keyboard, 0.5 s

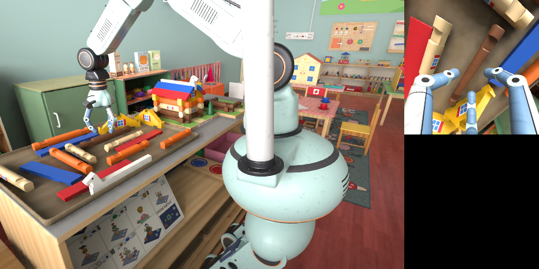R -367 322 809, 0 100 0, -84 0 55, 53, tips 0 -35 147, 30 17 147, -30 17 147. Base. Camera 1197, 0 40 92, 100 -1 0

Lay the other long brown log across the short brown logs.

> a1 f18 w1 x1
